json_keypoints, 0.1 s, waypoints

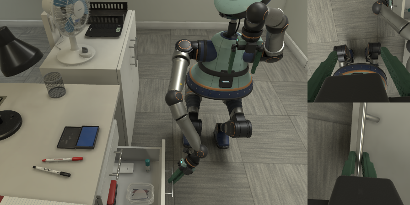R 543 -284 365, 25 -59 -77, 0 -79 61, 12. L 410 -34 959, 0 0 -100, 0 -100 0, 80. Camera 1248 -343 1514, -75 -3 -66, -4 100 -1
{"right": {"points": [512.1, -213.3, 457.5, 542.7, -271.2, 355.7, 542.6, -296.4, 375.0]}, "left": {"points": [409.4, -33.4, 1079.4, 409.6, -83.5, 959.5, 409.6, 16.5, 959.4]}}

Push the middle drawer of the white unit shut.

{"right": {"points": [515.2, -292.1, 456.6, 545.9, -355.7, 359.1, 545.5, -371.8, 371.6]}, "left": {"points": [409.6, -33.5, 1079.1, 409.7, -83.6, 959.1, 409.7, 16.4, 959.0]}}
